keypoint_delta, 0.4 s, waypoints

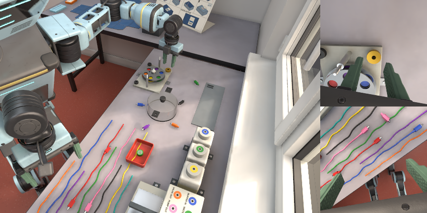R -237 533 270, 0 100 0, -74 0 -67, 110. L 84 665 935, -1 100 0, 84 0 -54, 37. Base. Camera 732, 4 73 68, 100 -6 0

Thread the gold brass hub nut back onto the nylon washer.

R500500500 L499512500506500508497500492 B500500500
